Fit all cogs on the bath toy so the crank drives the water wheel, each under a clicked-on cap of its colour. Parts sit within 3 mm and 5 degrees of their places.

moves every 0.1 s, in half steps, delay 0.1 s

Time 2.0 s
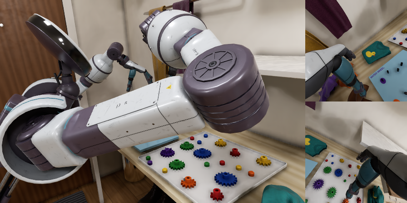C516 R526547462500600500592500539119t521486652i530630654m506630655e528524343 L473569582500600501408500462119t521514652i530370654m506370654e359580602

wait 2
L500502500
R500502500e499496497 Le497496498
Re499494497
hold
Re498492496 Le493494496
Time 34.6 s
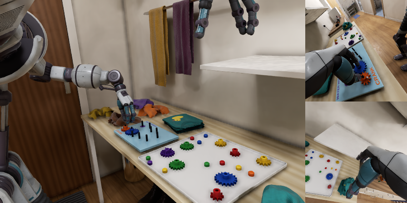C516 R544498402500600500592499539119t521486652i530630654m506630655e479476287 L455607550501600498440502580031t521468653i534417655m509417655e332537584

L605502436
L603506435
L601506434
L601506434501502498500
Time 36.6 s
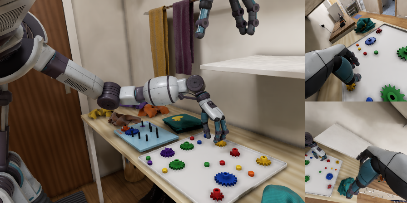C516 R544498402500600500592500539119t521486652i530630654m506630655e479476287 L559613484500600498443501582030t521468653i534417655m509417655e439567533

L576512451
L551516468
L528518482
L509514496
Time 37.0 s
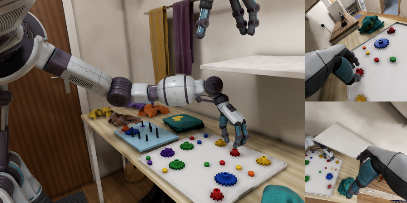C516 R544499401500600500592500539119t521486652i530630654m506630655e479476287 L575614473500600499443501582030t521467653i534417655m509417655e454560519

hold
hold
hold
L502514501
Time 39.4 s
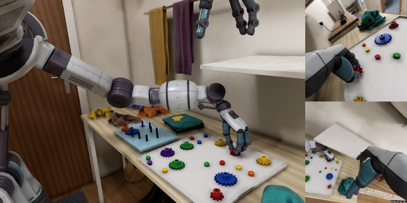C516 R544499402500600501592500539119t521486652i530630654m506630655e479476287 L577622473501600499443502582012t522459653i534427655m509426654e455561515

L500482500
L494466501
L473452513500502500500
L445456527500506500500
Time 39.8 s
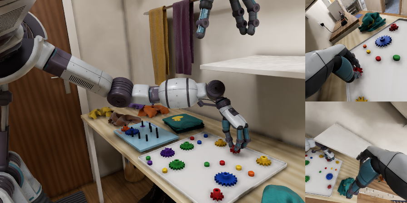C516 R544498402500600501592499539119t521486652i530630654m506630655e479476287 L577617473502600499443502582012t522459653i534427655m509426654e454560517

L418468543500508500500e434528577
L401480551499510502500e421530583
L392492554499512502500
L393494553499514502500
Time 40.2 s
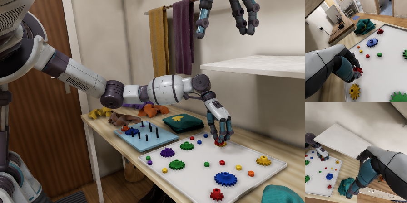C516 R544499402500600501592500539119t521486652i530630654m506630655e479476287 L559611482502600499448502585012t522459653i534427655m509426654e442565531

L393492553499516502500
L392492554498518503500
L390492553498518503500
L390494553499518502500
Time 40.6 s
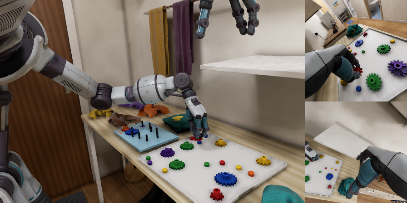C516 R544499402500600501592500539119t521486652i530630654m506630655e479476287 L537609493502600499458502591012t522459653i534427655m509426654e424570545

L392494554499518502500
L392492554498518503500
L392492554498520503500
L392494554501520503500
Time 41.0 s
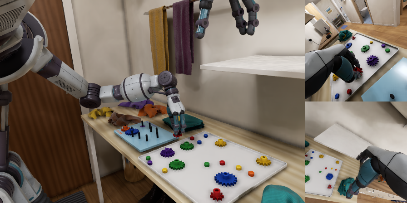C516 R544498402500600501592500539119t521486652i530630654m506630655e479476287 L515608503502600498469502595012t522459653i534427655m509426654e406571557

L392494554501518503500
L392494554501518503500
L392494554499516502500
L392494554499516502500
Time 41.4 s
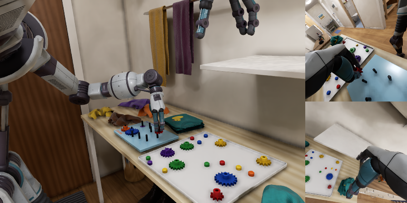C516 R544499402500600501592500539119t521486652i530630654m506630655e479476287 L493606514502600499481502598012t522459653i534427655m509426654e388567568

L390496553499514502500
L393496553499514502500
L403498547499512502500
L418500543501508503500e426452531
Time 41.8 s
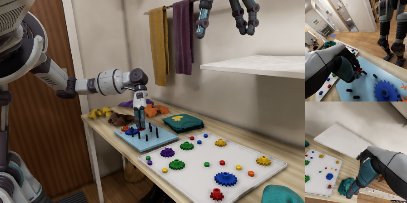C516 R544499402500600501592500539119t521486652i530630654m506630655e479476287 L471605524502600498491502600012t522459653i534427655m509426654e367560576

L443504530501504503500
L465508518
L486508507499502502500
hold
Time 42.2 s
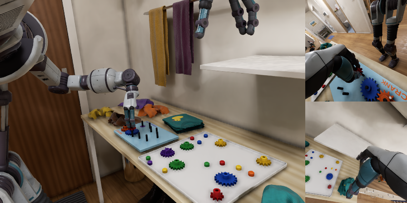C516 R544498402500600501592500539119t521486652i530630654m506630655e479476287 L460606530501600498494502600012t522459653i534427655m509426654e355553581

L502500501
hold
L500500500499502502500t500491498i499505498m499506498
L500502500500508500500
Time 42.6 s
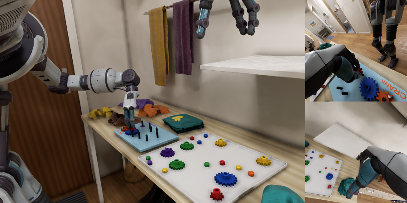C516 R544499402500600501592500539119t521486652i530630654m506630655e479476287 L460606530501600498494502600012t522459653i534427655m509426654e355552581

L499504502500514500500
L499506502500518500500
L501506503500518500500
L502508501500512500500
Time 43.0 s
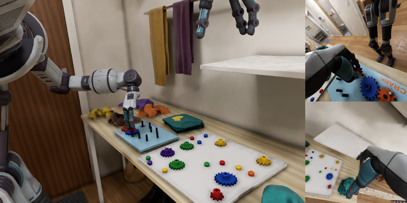C516 R544499402500600500592500539119t521486652i530630654m506630655e479476287 L460607530500600498504502600012t521459653i533427654m508427654e357553580

L500510500
L498512499
L500510500
L500510500
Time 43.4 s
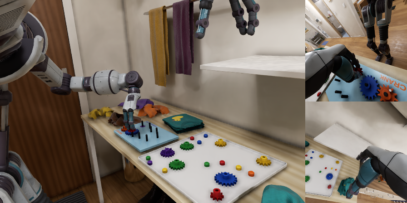C516 R544499402500600500592500539119t521486652i530630654m506630655e479476287 L460609530500600498508502600012t521459653i533427654m508427654e359554580

L500512500
L500512500
L500510500
L499510502
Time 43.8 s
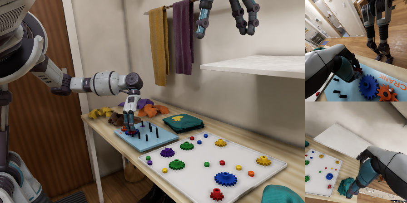C516 R544499402500600501592500539119t521486652i530630654m506630655e479476287 L460611530500600498508502600012t521459653i533428654m508427654e359555579

L499512502
L500512500
L500510500
L500510500
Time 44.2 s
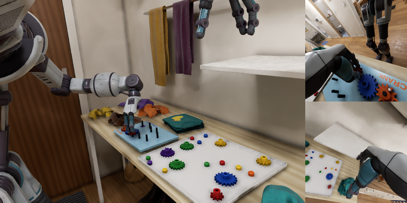C516 R544499402500600501592500539119t521486652i530630654m506630655e479476287 L460614530500600498508502600012t521459653i533428654m508427654e359556579

L500510500
L500512500
L500510500
L500510500
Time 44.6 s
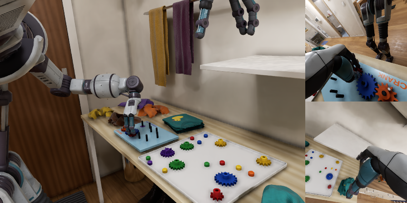C516 R544499402500600501592500539119t521486652i530630654m506630655e479476287 L460616531500600498508502600012t521459653i533427654m508427654e359557578

L500510500
L500512500
L500512500
L500500500
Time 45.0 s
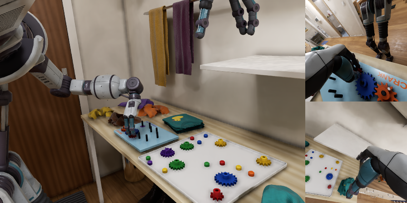C516 R544498402500600501592499539119t521486652i530630654m506630655e479476287 L460618531500600498508502600011t522459653i533427654m508427654e359557578

hold
hold
hold
hold
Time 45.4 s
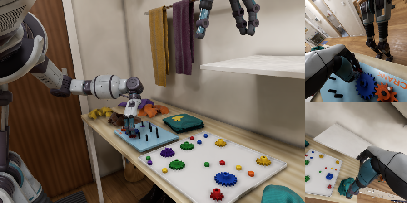C516 R544499402500600500592500539119t521486652i530630654m506630655e479476287 L460617531500600498508502600012t521459653i533427654m508427654e359557578

hold
hold
Lt500495499i500502500m500503499
L500498500t500499500i500501500m500501500
Lt500501500i500499500m500499500
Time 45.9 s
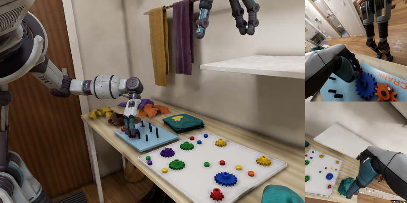C516 R544498402500600501592500539119t521486652i530630654m506630655e479476287 L460617531500600498508502600012t521459653i534427654m508427654e359557578

L500496500
Lt500501500i500499500m500499500
L500494500i500499500m500499500
L500482500t500504500i500495500m500495500
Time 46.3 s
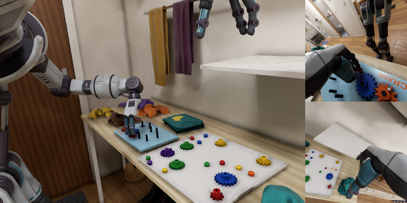C516 R544498402500600501592500539119t521486652i530630654m506630655e479476287 L460617531500600498508502600015t521461653i534426654m508425654e359557578

L503466499t500507500i500492500m500491500
L517454492t500505500i500493500m501493500
L535454482m501497500
L565470468500498500500
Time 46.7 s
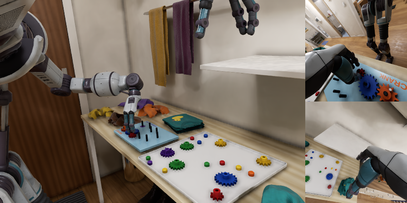C516 R544498402500600501592500539119t521486652i530630654m506630655e479476287 L461611530501600498508502600029t521467653i534419654m508417654e360556579

L590490455500496500500
L604502448501494503500
L609506448502494501500
L609508448500494500500
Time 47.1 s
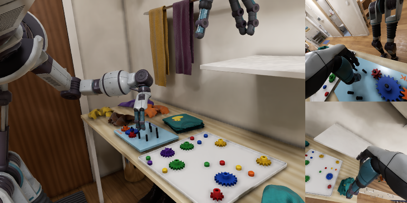C516 R544499402500600500592500539119t521486652i530630654m506630655e479476287 L478607522500600498506502600030t521467653i534417654m509417654e377562574

L605508446501494498500
L604510448501494498500
L604512448501494498500
L606516449501494498500
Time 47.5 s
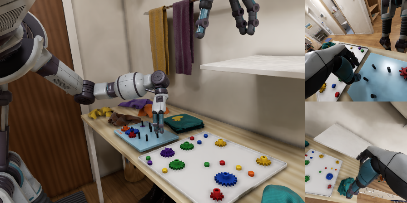C516 R544498402500600500592500539119t521486652i530630654m506630655e479476287 L500609511499600498501502600030t521467653i534417654m509417654e399567564

L603518450501494498500
L593520455
L579520462
L552520474499498497500
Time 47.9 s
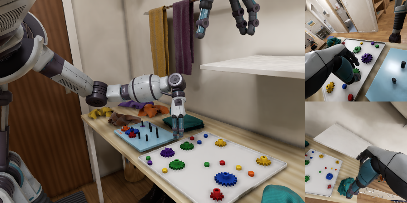C516 R544499402500600500592500539119t521486652i530630654m506630655e479476287 L521612501499600498498502600030t521467653i534417654m509417654e418568552

L529518488
L509514496
hold
L499502502501500498500
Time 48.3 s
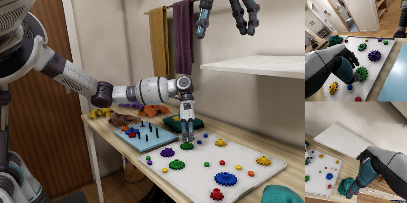C516 R544499402500600500592500539119t521486652i530630654m506630655e479476287 L528616497499600498497502600030t521467653i534417654m509417654e425568547

hold
L500504500
L500514500
L499526502t500498500i500501500m500502500
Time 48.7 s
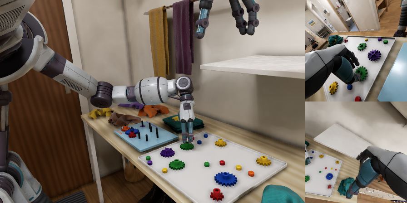C516 R544499402500600501592500539119t521486652i530630654m506630655e479476287 L528616498500600498497502600030t521467653i534417654m509417654e424568547

L499530502t501496499i500501500m500501500
L500524500t501492498i500502499m500502499
L500514500t501500500i500501500m500501500
Lt500502501
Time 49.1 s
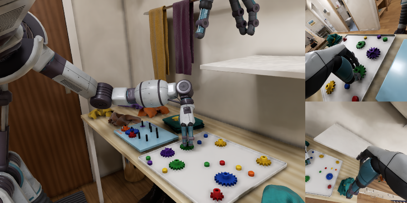C516 R544499402500600500592500539119t521486652i530630654m506630655e479476287 L528621498500600498497502600024t522463653i534419654m509418654e424570546

hold
Lt499500500m500501500
Lt500496500i500504500m500504500
Lt500495500m500505500
Lt500495500i500504500m500505500
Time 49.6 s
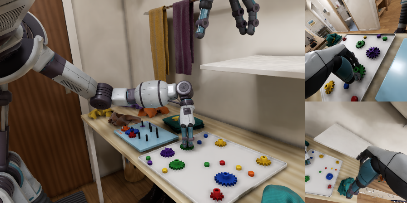C516 R544498402500600501592500539119t521486652i530630654m506630655e479476287 L528622498500600498497502600023t521464653i534420654m509420654e424570546

Lt500496500i500504500m500504500
Lt500499500i500499500m500500499
Lt500496498i499501499m500501499
Lt501491497i499503499m500503499
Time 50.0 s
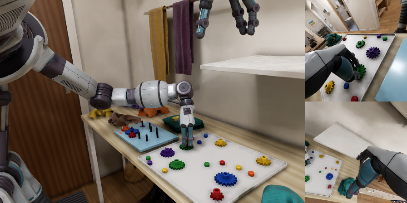C516 R544499402500600501592500539119t521486652i530630654m506630655e479476287 L528622498500600498497502600015t522460654i534423655m509425654e424570546

Lt501490497i499505499m500504499
Li499505499
Li499506498m500504498
hold
